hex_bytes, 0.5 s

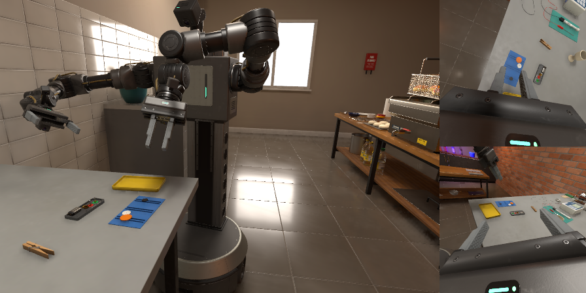R -509 169 778, 76 17 -63, -54 -40 -74, 110. L -154 173 606, -12 79 -60, -99 -15 1, 30. Camera 335, 1 28 96, 100 -2 0

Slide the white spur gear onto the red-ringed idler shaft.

7FD8027FE800800800000747AE2B8FACB608646BA9
